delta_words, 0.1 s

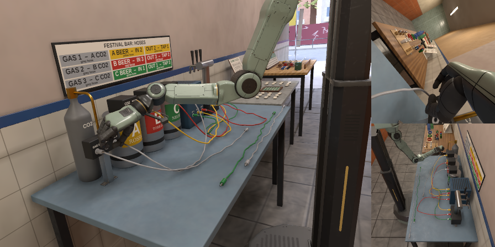R -306 336 841, -58 82 -2, -47 -35 -81, 8, tips 22 37 129, 23 76 131, 8 52 90, -14 49 80. Base. Camera 1309, -3 31 95, 100 9 0

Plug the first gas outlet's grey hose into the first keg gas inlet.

R right 39 up 20 away 5 tipnear 4 cw 3 tipright 3 close 1t500500500i500499500m500500500r500500500 B500500500
